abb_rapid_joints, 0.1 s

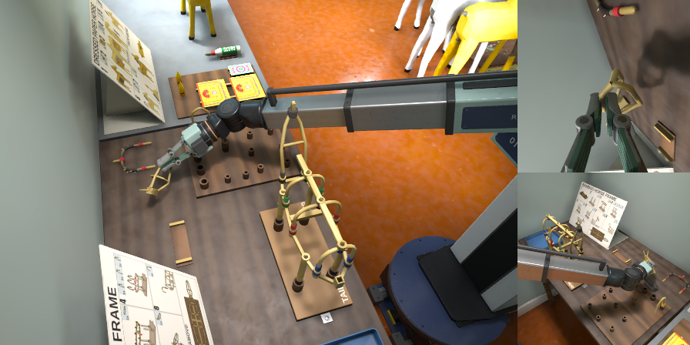R joints 33 71 190 190 79 -43 17, 921 -384 77, 91 21 -37, -42 30 -86, 5. Torso joints 694. Base. Camera 884 317 884, -20 -59 -79, -96 29 3
MoveAbsJ [32.9,70.5,190.1,190.1,78.5,-42.8,17.2], vmax, fine, tool0;
g_MoveTo 5.0;
Set_torso [693.8];
Set_base [0.0,0.0,0.0];

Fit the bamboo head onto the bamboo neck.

MoveAbsJ [36.1,72.5,173.0,173.0,80.4,-54.4,19.5], vmax, fine, tool0;
g_MoveTo 0.0;
Set_base [-0.1,0.0,0.0];
